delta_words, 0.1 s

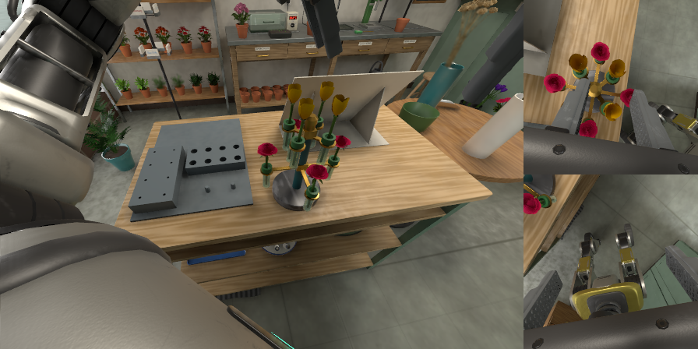R 227 62 122, 0 100 0, 87 0 -50, 110. L 101 77 345, 50 86 6, 12 0 -99, 43. Base. Head 30 48. Camera 484, 0 74 67, 100 0 0

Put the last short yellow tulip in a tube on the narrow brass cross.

R right 0 L left 19 up 39 away 7 tipaway 1 tipright 5 B500500500
